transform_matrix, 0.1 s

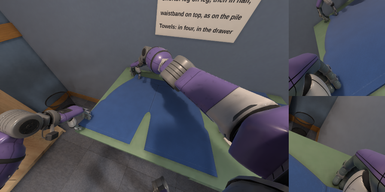R 740 -237 796, 0 0 -100, 90 43 0, 40, tips 15 19 125, 21 74 125, 4 75 125, -12 75 122. L 502 142 796, 1 -1 -100, -71 70 -1, 39, tips 15 -19 124, 21 -74 125, 4 -74 125, -12 -75 122. Base. Head -26 49. Camera 174 -34 1244, 59 -29 -75, -44 -90 0
right matrix: -0.431 0.902 -0.004 0.740 0.902 0.431 -0.002 -0.237 0.000 -0.004 -1.000 0.796; gripper: 0.040; thumb: 0.015 0.019 0.125; index: 0.021 0.074 0.125; middle: 0.004 0.075 0.125; ring: -0.012 0.075 0.122
left matrix: -0.701 -0.713 0.009 0.502 -0.713 0.701 -0.006 0.142 -0.002 -0.011 -1.000 0.796; gripper: 0.039; thumb: 0.015 -0.019 0.124; index: 0.021 -0.074 0.125; middle: 0.004 -0.074 0.125; ring: -0.012 -0.075 0.122
base: 0.000 0.000 0.000
head: -0.450 0.851

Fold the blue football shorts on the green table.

right matrix: -0.431 0.902 -0.020 0.739 0.902 0.431 -0.014 -0.237 -0.004 -0.024 -1.000 0.793; thumb: 0.016 0.019 0.125
left matrix: -0.701 -0.712 0.029 0.502 -0.713 0.701 -0.025 0.143 -0.002 -0.038 -0.999 0.793; gripper: 0.040; thumb: 0.015 -0.020 0.124; index: 0.021 -0.074 0.126; middle: 0.004 -0.075 0.125
